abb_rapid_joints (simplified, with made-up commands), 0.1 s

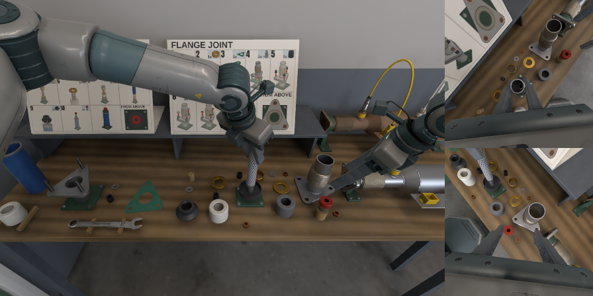R joints 97 73 -93 124 90 -68 -172, 543 -330 163, 29 28 -92, 69 -73 0, 80. L joints 110 13 -107 106 -94 57 51, 598 -93 183, 29 -29 -91, -71 -71 0, 27. Torso joints 609. Base. Head 0 40. Camera 141 -2 595, 77 0 -64, 0 -100 0
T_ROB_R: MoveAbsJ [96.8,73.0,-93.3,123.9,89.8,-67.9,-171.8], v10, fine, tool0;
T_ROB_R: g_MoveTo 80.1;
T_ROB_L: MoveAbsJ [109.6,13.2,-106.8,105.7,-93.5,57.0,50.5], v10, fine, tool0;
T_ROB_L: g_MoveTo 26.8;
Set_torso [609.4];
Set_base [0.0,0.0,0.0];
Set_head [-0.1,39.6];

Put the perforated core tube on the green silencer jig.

T_ROB_L: MoveAbsJ [107.9,13.0,-107.9,106.0,-96.0,56.1,51.8], v100, fine, tool0;
T_ROB_L: g_MoveTo 16.5;
Set_base [-0.2,-0.2,0.0];
